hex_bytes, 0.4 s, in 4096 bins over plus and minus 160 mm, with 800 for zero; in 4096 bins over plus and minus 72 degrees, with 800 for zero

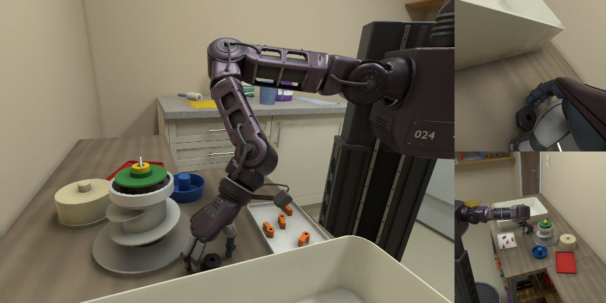R -15 325 329, 0 100 1, -82 0 -57, 56, tips 13 4 105, 20 73 105, 5 74 105, -8 34 51, -18 34 46. Base. Camera 1139, 1 34 94, 100 -4 0

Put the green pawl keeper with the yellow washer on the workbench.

8028057148008008004B480080080080080080080080080080080181A7FD7FE810800800800
